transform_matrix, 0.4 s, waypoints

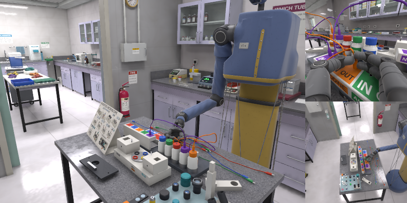R 684 -235 87, 89 45 -5, 45 -89 -4, 0, tips 0 -15 159, 15 3 160, -15 12 161. Base. Camera 1669 499 690, -71 -65 -27, -68 74 -1
matrix: 0.066 0.453 0.889 0.684 -0.014 -0.890 0.455 -0.235 0.998 -0.043 -0.052 0.087; gripper: 0.000; thumb: 0.000 -0.015 0.159; index: 0.015 0.003 0.160; middle: -0.015 0.012 0.161
base: 0.000 0.000 0.000

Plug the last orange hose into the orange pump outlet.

matrix: 0.072 0.452 0.889 0.685 -0.011 -0.891 0.454 -0.237 0.997 -0.042 -0.059 0.087; thumb: 0.000 -0.001 0.151; index: 0.015 -0.006 0.153; middle: -0.015 0.000 0.154
